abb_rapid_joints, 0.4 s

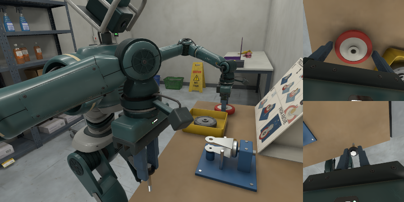R joints 96 76 -78 122 -79 104 -125, 352 -325 173, 0 0 -100, -13 -99 0, 25. L joints 109 68 -123 103 -86 74 -147, 430 368 29, -1 -1 -100, 0 -100 1, 110. Torso joints 373. Base. Camera 500 -570 419, -44 83 -35, 89 44 -7
T_ROB_R: MoveAbsJ [96.4,76.4,-78.0,122.3,-78.9,104.3,-125.0], vmax, fine, tool0;
T_ROB_R: g_MoveTo 24.9;
T_ROB_L: MoveAbsJ [109.2,67.8,-123.2,103.4,-85.8,73.6,-147.2], vmax, fine, tool0;
T_ROB_L: g_MoveTo 110.0;
Set_torso [372.7];
Set_base [0.0,0.0,0.0];

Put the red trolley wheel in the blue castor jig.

T_ROB_R: g_MoveTo 0.0;
T_ROB_L: MoveAbsJ [107.7,67.5,-123.5,103.0,-86.5,72.0,-147.1], vmax, fine, tool0;
